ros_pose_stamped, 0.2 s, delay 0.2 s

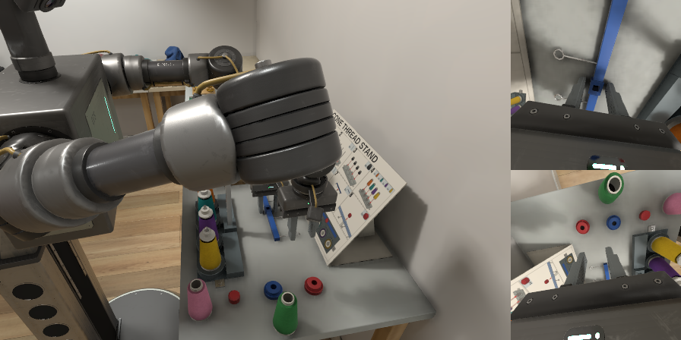R 519 -241 182, 0 0 -100, -100 6 0, 36. L 531 29 15, 0 0 -100, -100 9 0, 38. Base. Camera 291 -661 675, 22 79 -57, 96 -27 1
right_pose: {position: {x: 0.5191, y: -0.2406, z: 0.1819}, orientation: {x: 0.687, y: -0.727, z: 0.000, w: 0.001}}
right_gripper: {position: 0.0356}
left_pose: {position: {x: 0.5312, y: 0.0287, z: 0.0148}, orientation: {x: 0.674, y: -0.739, z: -0.002, w: 0.000}}
left_gripper: {position: 0.0376}
base: {forward: 0.0000, left: 0.0000, turn_left: 0.000}

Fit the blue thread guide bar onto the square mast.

right_pose: {position: {x: 0.5189, y: -0.2405, z: 0.1819}, orientation: {x: 0.687, y: -0.727, z: 0.000, w: 0.001}}
left_pose: {position: {x: 0.5310, y: 0.0295, z: 0.0147}, orientation: {x: 0.674, y: -0.738, z: -0.002, w: 0.000}}
left_gripper: {position: 0.0000}
